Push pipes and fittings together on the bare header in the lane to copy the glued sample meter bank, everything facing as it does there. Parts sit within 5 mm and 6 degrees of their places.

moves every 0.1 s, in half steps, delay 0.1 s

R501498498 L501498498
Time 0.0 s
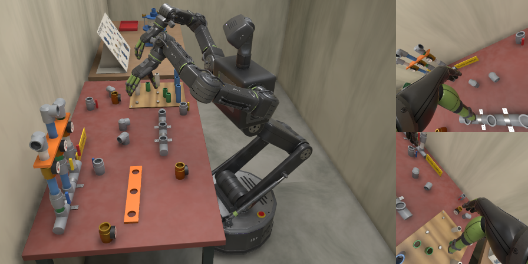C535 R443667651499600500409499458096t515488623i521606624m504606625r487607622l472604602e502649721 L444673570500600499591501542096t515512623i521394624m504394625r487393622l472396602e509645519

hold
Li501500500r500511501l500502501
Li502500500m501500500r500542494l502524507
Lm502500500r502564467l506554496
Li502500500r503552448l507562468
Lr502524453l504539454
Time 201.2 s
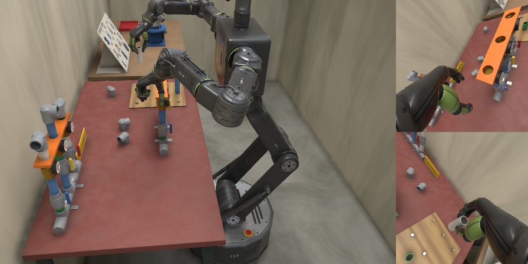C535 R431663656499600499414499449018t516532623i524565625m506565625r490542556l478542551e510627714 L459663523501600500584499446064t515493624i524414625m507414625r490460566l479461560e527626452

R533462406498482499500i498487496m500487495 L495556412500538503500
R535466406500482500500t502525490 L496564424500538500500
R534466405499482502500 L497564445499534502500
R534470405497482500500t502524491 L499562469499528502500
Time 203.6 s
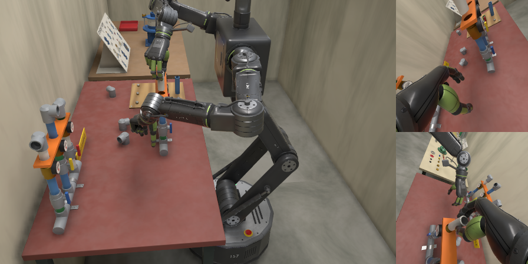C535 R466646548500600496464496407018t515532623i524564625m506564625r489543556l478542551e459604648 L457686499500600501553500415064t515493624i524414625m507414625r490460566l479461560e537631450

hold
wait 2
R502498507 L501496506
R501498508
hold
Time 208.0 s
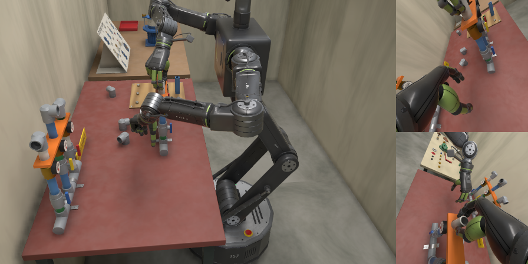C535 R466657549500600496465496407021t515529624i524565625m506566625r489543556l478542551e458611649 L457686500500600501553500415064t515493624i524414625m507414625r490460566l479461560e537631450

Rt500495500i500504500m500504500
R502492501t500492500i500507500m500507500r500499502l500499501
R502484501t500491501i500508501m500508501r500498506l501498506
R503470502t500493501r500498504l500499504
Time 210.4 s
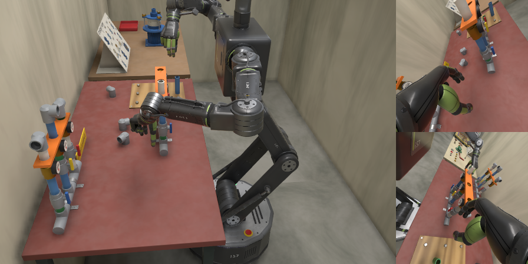C535 R473658638500600497480498402043t515518624i523576626m506576625r490540566l478539559e523627717 L457686500500600501553500415064t515493624i524414625m507414625r490460566l479461560e536631450

R509554589502494501500
R508558585502494501500e566502500
R507566579
R505574572502496501500
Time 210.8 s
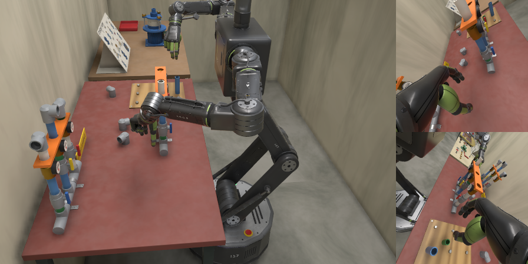C535 R475670657500600498484498401043t515518624i523576626m506576625r490540566l478539559e541627718 L457686500500600501553500415064t515493624i524414625m507414625r490460566l479461560e536631450

R506582561503494500500
R504586546503494500500
R502580530502496501500
R502568517502496501500
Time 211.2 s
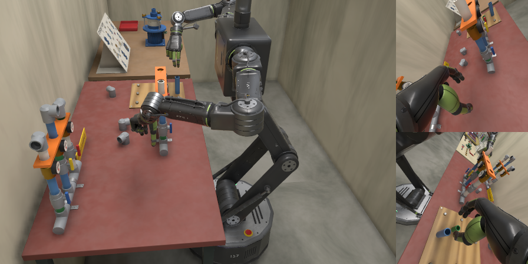C535 R477688671501600499488499401043t515518624i523576626m506576625r490540566l478539559e545627717 L457686500500600501553500415064t515493624i524414625m507414625r490460566l479461560e536631450

R501546508
R500526503
R502512501
hold
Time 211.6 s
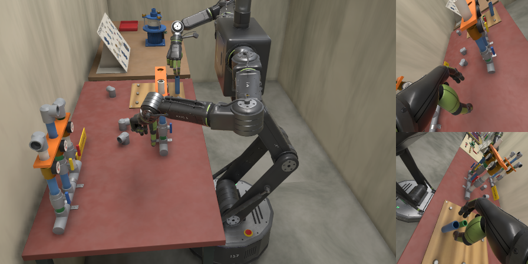C535 R477699673500600500489500401043t515518624i523576626m506576625r490540566l478539559e543627717 L457686500500600500553500415064t515493624i524414625m507414625r490460566l479461560e536631450

hold
hold
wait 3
R498498496
hold
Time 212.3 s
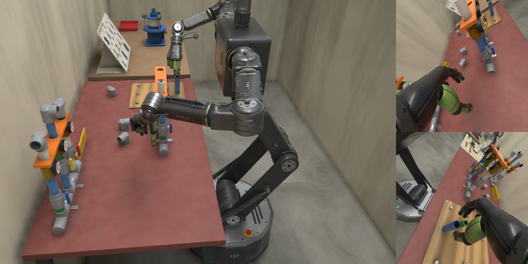C535 R477699674500600500489500401043t515518624i523576626m506576625r490540566l478539559e543627717 L457686500500600500553500415064t515493624i524414625m507414625r490460566l479461560e536631450

R500498497
hold
hold
R500508497
R498518496500498500500
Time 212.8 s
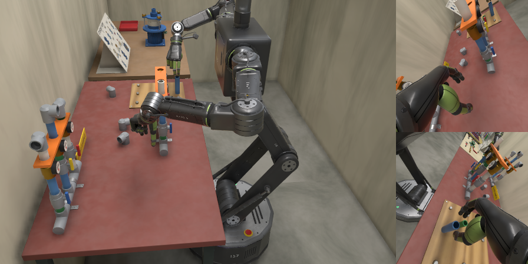C535 R476699673500600500489500401043t515518624i523576626m506576625r490540566l478539559e542627717 L457686500500600500553500415064t515493624i524414625m507414625r490460566l479461560e536631450

R497532498
R498542499
R500542500
R500534500i500499500
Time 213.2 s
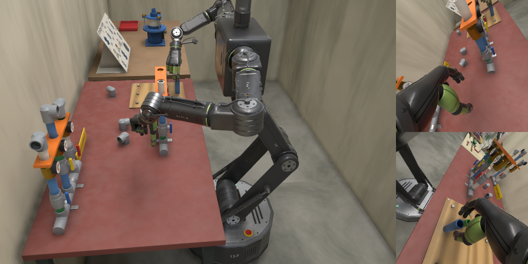C535 R476707672501600500490500400043t515518624i523576626m506576625r490540566l478539559e538627718 L457686500500600500553500415064t515493624i524414625m507414625r490460566l479461560e536631450

R501522498t500507499i500496499m500497499r500500499
R501512498t500502500i500497500m500497500r501500500
Rt500509499i500495500m500496500r500500499l501500499
Rt500499500i500501500m500501501r500500501l501500500
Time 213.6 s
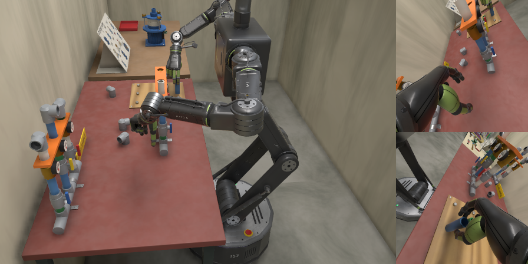C535 R476712672500600500490500400037t515522624i523573625m506573625r490540566l478539559e536628718 L457686500500600500553500415064t515493624i524414625m507414625r490460566l479461560e536631450

Ri500501500m500500501
Rt500496501l500500501
hold
hold
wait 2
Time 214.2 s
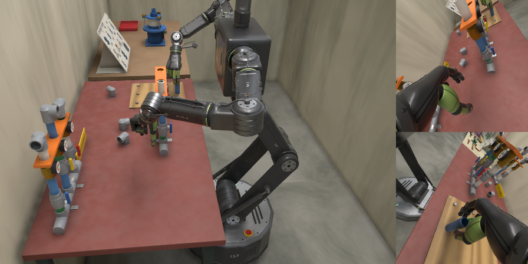C535 R476712672500600500490500400038t515520625i523573625m506573626r490540566l479539560e536628718 L457686500500600500553500415064t515493624i524414625m507414625r490460566l479461560e536631450

R502500501t500504499i500499499m500498499r500500499
Rt501511498i500495499m500495498r500500498l500500498
R500500500t500506499i500498500m500497499r500500499l500500499
Rt501517496i499492499m500492498r500500498l500500498
Rt499497501i500498501m500499501r500500501l500500501
Rt500506499i500496500m500497500r500501500l501500500
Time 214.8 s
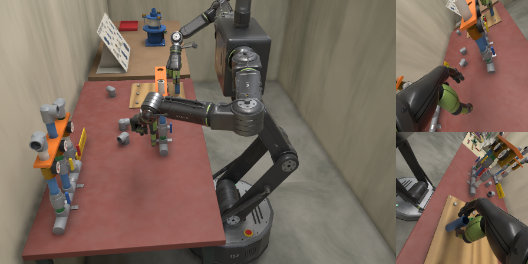C535 R476712673500600500490500400025t516530623i523569625m506568624r490540565l478539559e535628718 L457686500500600500553500415064t515493624i524414625m507414625r490460566l479461560e536631450

Rt500507498i500497499m500496499r500500497l501500497
Rt501512497i500494498m500494498r500500497l501500497
Rt501512497i499493498m500493498r500500497
Rt501515495i499491498m499491497r500500497l500500498
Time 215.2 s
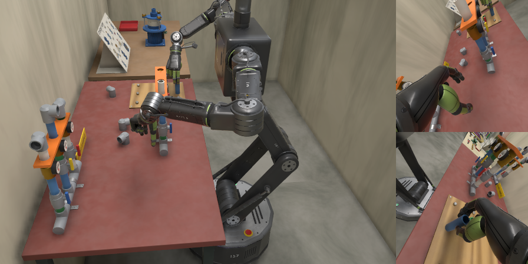C535 R476712673500600500490500400020t515532623i523567625m506567624r490540563l479539556e535628718 L457686500500600500553500415064t515493624i524414625m507414625r490460566l479461560e536631450

Rt503526489i498486496m499486494l500500498
R503496500t504530487i498485495m499485494r500500497l500501498
Rt504531486i498484495r500501497l501501498
R500492500t504532485i498482494m500483493l500501498
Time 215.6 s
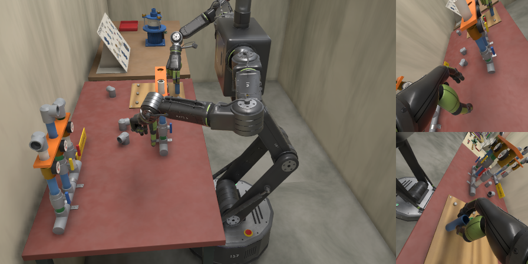C535 R476712673500600500490500400018t516533623i523566625m506565624r490540560l479540554e536628718 L457686500500600500553500415064t515493624i524414625m507414625r490460566l479461560e536631450

R500480500r500501498l500501498
R500464500e522502502
R500434500
R501408498t503530487i497484495m499484494r499501499l500501499
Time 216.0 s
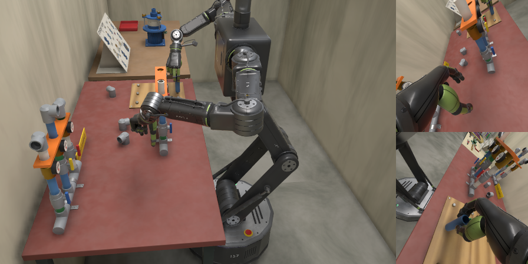C535 R476708673500600500490500400017t516533623i524565625m506565624r490541557l478541552e538628718 L457686500500600500553500415064t515493624i524414625m507414625r490460566l479461560e536631450

R502394497t503528488i497485495m499485494
R501392496498500499500t503527489m499486494
R499390489t502525490i498486496r500501499
R496390479t502523491i498487496m500488495
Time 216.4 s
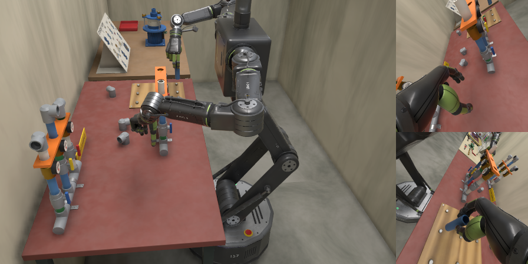C535 R476686672500600500490500401017t515533623i524565625m505565625r490542556l478542551e544627717 L457686500500600501553500415064t515493624i524414625m507414625r490460566l479461560e536631450

R496396464i498488496
R494404449498500499500t502522491
R492414433t502522492m500489496
R490426419t502523491
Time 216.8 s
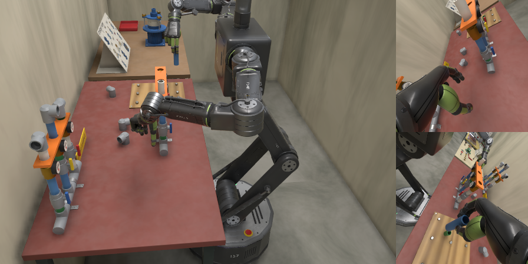C535 R475664665500600499490499401018t515533623i523565625m506565625r490543556l478542551e541627718 L457686500500600500553500415064t515493624i524414625m507414625r490460566l479461560e536631450

R487440409t502524490i499487496m500488495
R487450403497500500500
R486458398
R487464396t502525490m500487495e396484474
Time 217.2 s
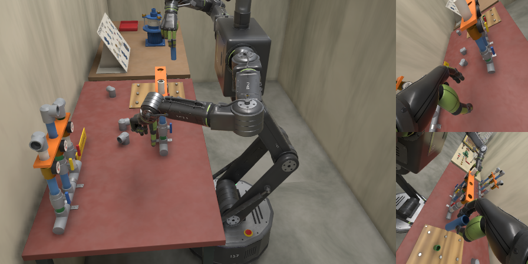C535 R472650645500600498490498401018t515533623i524565625m506565625r490543556l478542551e523627717 L457686500500600500553500415064t515493624i524414625m507414625r490460566l479461560e536631450

R488470395i497487496e395476466
R487472393e394476458
R487476393497500500500t503524490e398474448
R487476393
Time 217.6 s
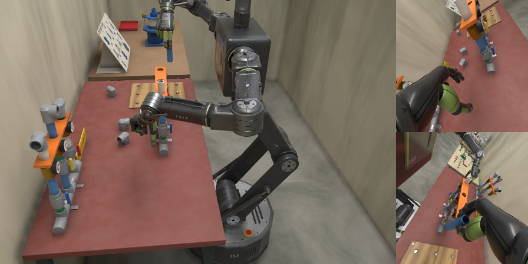C535 R469643622500600498490498401018t515533623i523565625m506565625r490543556l478542551e499623709 L457686500500600500553500415064t515493624i524414625m507414625r490460566l479461560e536631450

R487480393
R487482393497502500500
R488486395
R489490397497500500500e437468415
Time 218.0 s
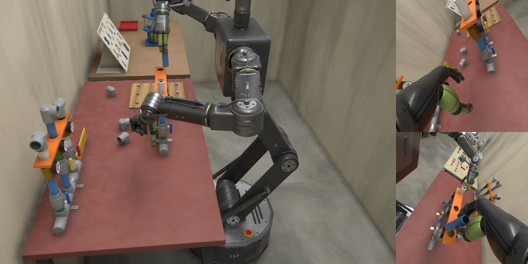C535 R465639598501600497490497401018t515533623i523565625m506565625r490543556l478542551e478616693 L457686500500600500553500415064t515493624i524414625m507414625r490460566l479461560e537631450

R487498409
R490504429
R495512458
R498516486
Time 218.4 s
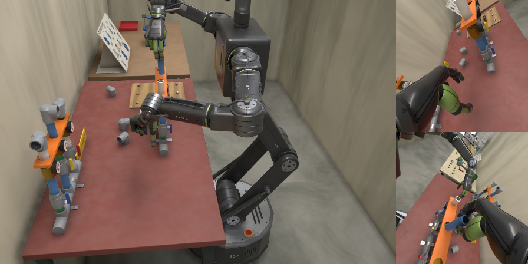C535 R463639577501600496490497401018t515533623i523565625m506565625r490543556l478542551e467611676 L457686499500600501553500415064t515493624i524414625m507414625r490460566l479461560e537631450

R500512500
R502502504497500500500
hold
hold
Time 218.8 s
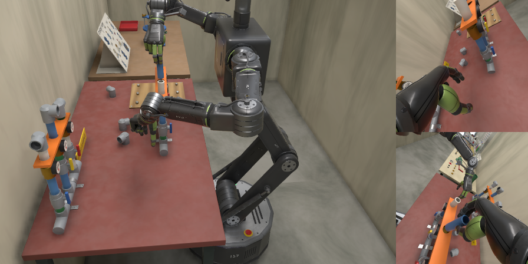C535 R462641575501600495490496401018t515533623i523565625m506565625r490543556l478542551e466612675 L457686500500600501553500415064t515493624i524414625m507414625r490460566l479461560e537631450

hold
hold
hold
R502500507
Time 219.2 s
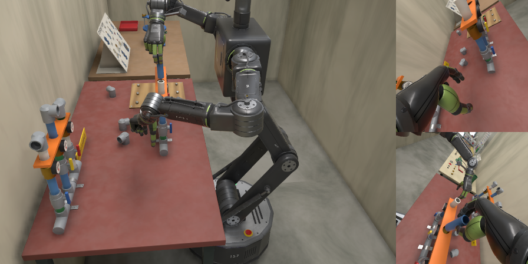C535 R462641575501600495490495401018t515533623i523565625m506565625r490543556l478542551e466612675 L457686499500600501553500415064t515493624i524414625m507414625r490460566l479461560e537631450

hold
hold
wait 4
R505500504
R505504506499500504500
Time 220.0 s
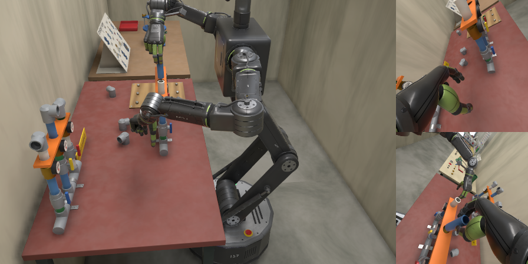C535 R462641576501600495490495401018t515533623i523565625m506565625r490543556l478542551e466613675 L457686499500600501553500415064t515493624i524414625m507414625r490460566l479461560e537631450

R505506506t502524491i498487496m500487494
R507508508499500504500
R505508506499500504500
R502508504
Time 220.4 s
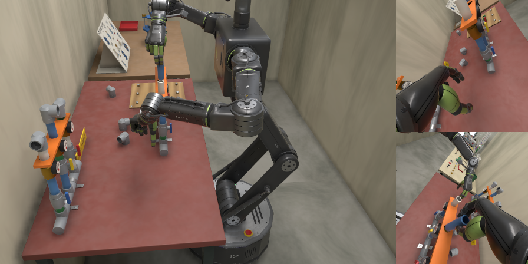C535 R463643576498600495490495401018t515532623i523565625m506565625r490543556l478542551e467613677 L457686500500600501553500415064t515493624i524414625m507414625r490460566l479461560e537631450

R502508504i499488497m499488495
R503508502
R503508502
R503508502t502522491i498489496
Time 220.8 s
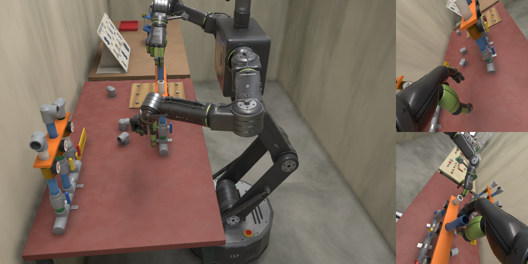C535 R463645577497600495490494401018t515532624i524565625m506565625r490543556l478542551e467614677 L457686500500600501553500415064t515493624i524414625m507414625r490460566l479461560e537631450

R502508504t501521492m500489495
R502508504t501520493i498490497
R502508504t501521492
R502508501t502523491i498489496
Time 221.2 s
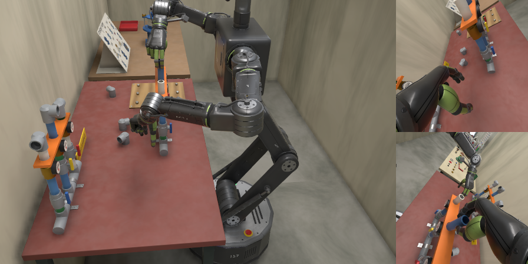C535 R463647577497600495490494401018t515532624i523565625m506565624r490543556l478542551e467615678 L457686500500600501553500415064t515493624i524414625m507414625r490460566l479461560e537631450

R502508501
R503508502
R502508504t502525490i499488496m500487495
R502508504t502526489i499487496m500486494
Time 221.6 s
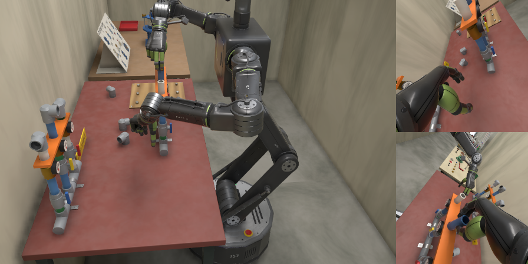C535 R463650577497600495490495401018t515532623i523565625m506565624r490543556l478542551e466617678 L457686500500600501553500415064t515493624i524414625m507414625r490460566l479461560e537631450

R503508502t503527489i498486496
R503508502
R502506501
Rt502526489i498487496m500487494
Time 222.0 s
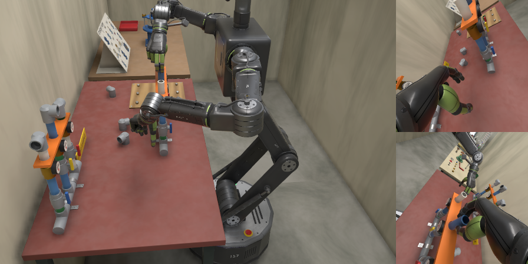C535 R463652577497600495490494401018t515533623i523565625m506565624r490543556l478542551e466618678 L457686500500600501553500415064t515493624i524414625m507414625r490460566l479461560e537631450

hold
Rt502525490i499488496m500487495
hold
R502506504
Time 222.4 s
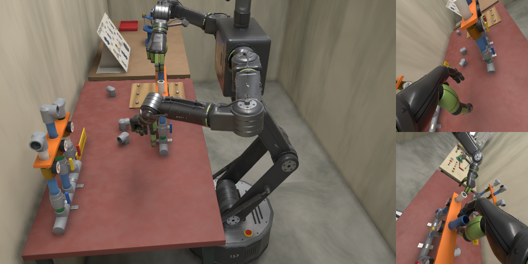C535 R463652577497600495490494401018t515533623i523565625m506565624r490543556l478542551e466618678 L457686500500600501553500415064t515493624i524414625m507414625r490460566l479461560e537631450

R502510504
R503516502
R503520502t503524491
R500498503500500500500
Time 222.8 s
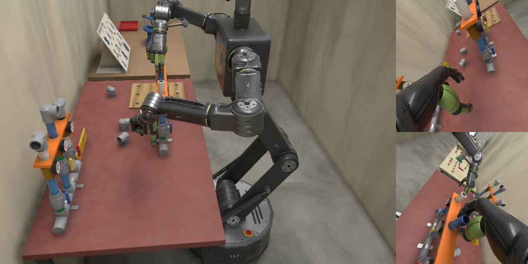C535 R463652577497600494490494401017t515533623i524565625m507565625r490543556l478542551e466618678 L457686500500600501553500415064t515493624i524414625m507414625r490460566l479461560e537631450

R502496504t503525490m499487495
hold
hold
hold
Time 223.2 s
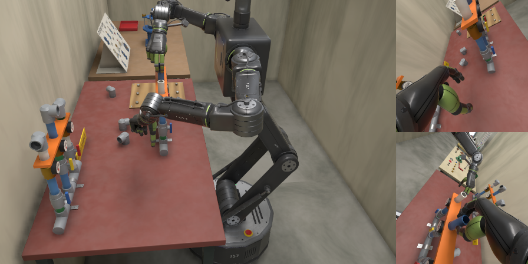C535 R463652577497600494490494401018t515532623i524565625m506565625r490543556l478542551e466618678 L457686499500600501553500415064t515493624i524414625m507414625r490460566l479461560e536631450

hold
hold
R502500504t503522492i498490497m500489496
R502502504501500498500t502514495i499493498m500493497
Rt500505499i500498500m500497500
